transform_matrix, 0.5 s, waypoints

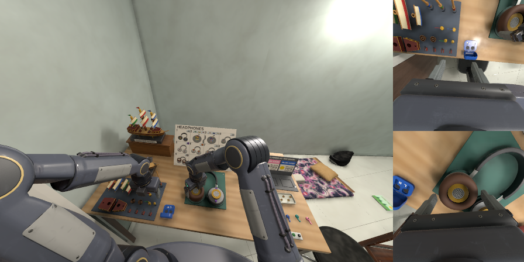R 433 61 68, 0 0 -100, 70 -72 0, 108. L 317 257 198, 0 -1 -100, 0 -100 1, 63. Base. Camera 58 12 808, 77 9 -63, 12 -99 0
right matrix: 0.717 0.697 0.001 0.433 0.697 -0.717 0.000 0.061 0.001 0.001 -1.000 0.068; gripper: 0.108
left matrix: 1.000 0.003 0.005 0.317 0.003 -1.000 -0.006 0.257 0.005 0.006 -1.000 0.198; gripper: 0.063
base: 0.000 0.000 0.000

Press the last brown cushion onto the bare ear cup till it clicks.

right matrix: 0.710 0.704 0.001 0.433 0.704 -0.710 -0.001 0.061 0.000 0.001 -1.000 0.083
left matrix: 1.000 0.003 0.005 0.316 0.003 -1.000 -0.006 0.257 0.005 0.006 -1.000 0.198
